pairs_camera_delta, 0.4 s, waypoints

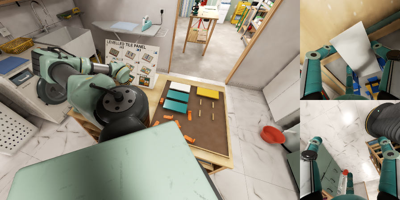R 461 564 14, 0 64 76, -33 -72 61, 142, tips 0 -82 147, 71 41 147, -71 41 147. L -134 11 782, 6 67 74, -31 72 -62, 84, tips 0 62 146, 36 -24 146, -38 -24 146. Base. Head 71 50. Camera 643, 0 -64 -76

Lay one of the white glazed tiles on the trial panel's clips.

R: position x=+0 y=+0 z=+0 rotation rx=+0.0 ry=-0.1 rz=+0.0 | L: position x=+0 y=+1 z=+0 rotation rx=-0.2 ry=+0.1 rz=+0.1 grip=+14 thumb thumb_x=+0 thumb_y=+8 thumb_z=+0 index index_x=+12 index_y=-6 index_z=+0 middle middle_x=-12 middle_y=-6 middle_z=+0 | base forward=+0 left=+0 turn_left=+0.0 | head pan=-0.1 tilt=+0.0
